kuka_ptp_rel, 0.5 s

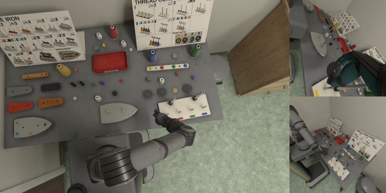R joints 76 16 -3 121 39 65 -135, 210 -267 171, 0 0 -100, 84 54 0, 45, tips 13 11 104, 18 69 105, 4 69 105. Torso joints 596. Base. Camera 152 -180 1095, 19 -3 -98, -15 -99 0

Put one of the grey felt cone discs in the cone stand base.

PTP_REL {A1 -1.10, A2 12.50, A3 1.24, A4 -9.36, A5 2.20, A6 -3.43, A7 -0.87}
GRIP(30.7)
